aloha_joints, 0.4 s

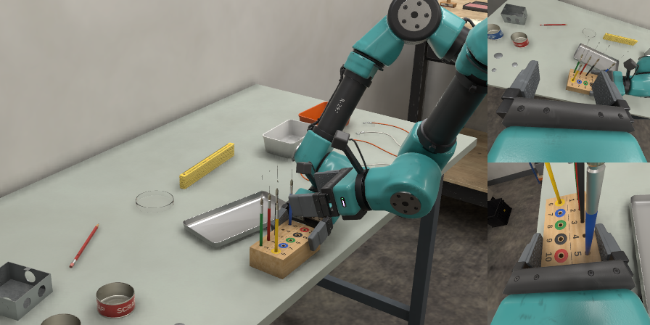R joints 0 55 101 100 43 20, 629 -2 41, 41 85 -34, 90 -44 0, 80. L joints -13 26 136 1 -48 159, 589 149 214, 89 -32 -32, -34 -94 1, 91. Camera 492 1347 826, 16 -89 -42, -98 -18 1
[-0.231, 0.458, 2.369, 0.017, -0.833, 2.783, 0.97, 0.003, 0.957, 1.760, 1.744, 0.757, 0.352, 0.85]

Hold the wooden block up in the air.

[-0.236, 0.463, 2.364, 0.023, -0.833, 2.781, 0.35, -0.024, 0.890, 1.765, 1.690, 0.744, 0.452, 0.75]
